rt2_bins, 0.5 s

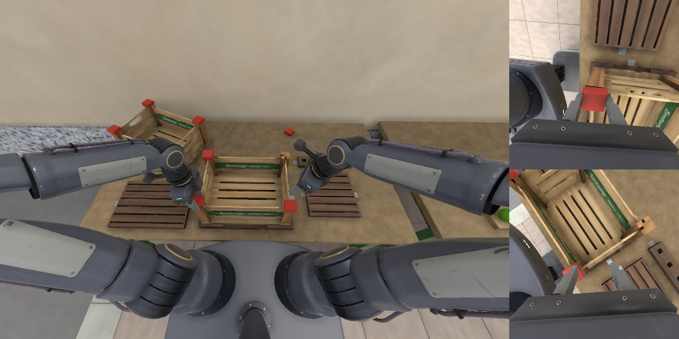R 337 -135 228, 17 31 -94, 87 -49 0, 60. L 288 198 188, -11 -10 -99, 99 -1 -11, 42. Base. Camera 42 1 747, 56 1 -83, 1 -100 0

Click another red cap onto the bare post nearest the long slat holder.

0 128 128 128 128 128 128 115 125 132 125 126 127 130 183 128 128 128
